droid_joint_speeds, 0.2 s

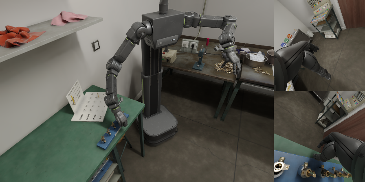R joints -8 45 11 72 68 -54 -49, 398 -524 56, -10 -8 -99, 94 31 -12, 14, tips 12 21 105, 13 58 105, 6 36 62, -8 34 55, -18 33 50. L joints 80 61 -87 118 50 -69 64, 524 220 316, 0 0 -100, -100 0 0, 81, tips 13 10 103, 18 -89 104, 3 -90 105, -11 -90 102, -24 -88 86. Torso joints 928. Base. Camera 1047 -675 880, -71 30 -64, 44 90 -6

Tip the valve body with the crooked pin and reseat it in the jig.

[-0.71, -0.23, 0.53, 1.02, -0.99, 0.12, 1.76, 0.68, -0.004, -0.024, 0.000, 0.000, 0.018, 0.000, 0.000, 0.000, 0.000, 0.000, 0.000, 0.000, 0.000, 0.000, 0.000, 0.00, 0.00, 0.00, 0.00, 0.00, 0.00, 0.00, 0.00, 0.000, 0.000, 0.000, 0.000, 0.000, 0.000, 0.000, 0.000, 0.000, 0.000, 0.000, 0.000, 0.000, 0.000, 0.000, -0.001, 0.000, 0.000, 0.00]
